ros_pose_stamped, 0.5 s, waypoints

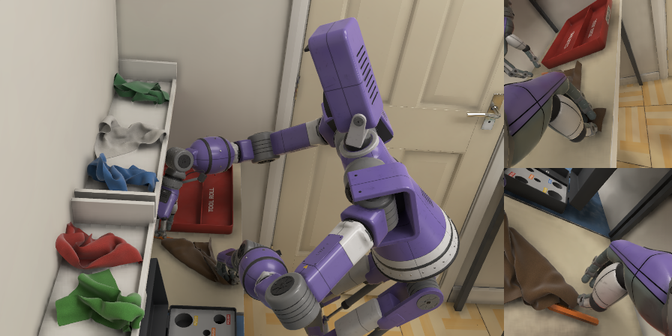R 598 -69 67, 0 0 -100, 40 92 0, 20, tips 15 29 125, 21 64 126, 4 64 125, -13 65 122. L 391 63 16, 0 0 -100, -53 85 0, 6, tips 15 -35 124, 21 -55 125, 4 -57 125, -13 -51 122. Base. Camera 472 1266 1305, -7 -80 -59, -100 1 9
right_pose: {position: {x: 0.5978, y: -0.0690, z: 0.0671}, orientation: {x: -0.204, y: -0.979, z: 0.000, w: 0.000}}
right_gripper: {position: 0.0199}
right_thumb: {thumb_x: 0.0149, thumb_y: 0.0294, thumb_z: 0.1248}
right_index: {index_x: 0.0211, index_y: 0.0643, index_z: 0.1256}
right_middle: {middle_x: 0.0037, middle_y: 0.0643, middle_z: 0.1253}
right_ring: {ring_x: -0.0126, ring_y: 0.0650, ring_z: 0.1219}
left_pose: {position: {x: 0.3912, y: 0.0630, z: 0.0158}, orientation: {x: -0.277, y: 0.961, z: -0.002, w: 0.000}}
left_gripper: {position: 0.0059}
left_thumb: {thumb_x: 0.0146, thumb_y: -0.0347, thumb_z: 0.1239}
left_index: {index_x: 0.0211, index_y: -0.0548, index_z: 0.1250}
left_middle: {middle_x: 0.0039, middle_y: -0.0565, middle_z: 0.1250}
left_ring: {ring_x: -0.0127, ring_y: -0.0507, ring_z: 0.1217}
base: {forward: 0.0000, left: 0.0000, turn_left: 0.000}

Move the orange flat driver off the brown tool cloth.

right_pose: {position: {x: 0.5575, y: -0.0770, z: 0.0613}, orientation: {x: -0.237, y: -0.972, z: 0.001, w: 0.000}}
right_gripper: {position: 0.0312}
right_thumb: {thumb_x: 0.0149, thumb_y: 0.0234, thumb_z: 0.1248}
right_index: {index_x: 0.0212, index_y: 0.0700, index_z: 0.1256}
right_middle: {middle_x: 0.0037, middle_y: 0.0703, middle_z: 0.1253}
right_ring: {ring_x: -0.0126, ring_y: 0.0702, ring_z: 0.1219}
left_pose: {position: {x: 0.3912, y: 0.0631, z: 0.0151}, orientation: {x: -0.277, y: 0.961, z: -0.002, w: 0.000}}
left_gripper: {position: 0.0055}
left_thumb: {thumb_x: 0.0148, thumb_y: -0.0344, thumb_z: 0.1240}
left_index: {index_x: 0.0204, index_y: -0.0548, index_z: 0.1248}
left_middle: {middle_x: 0.0037, middle_y: -0.0570, middle_z: 0.1249}
left_ring: {ring_x: -0.0127, ring_y: -0.0508, ring_z: 0.1216}
base: {forward: 0.0000, left: 0.0001, turn_left: 0.000}
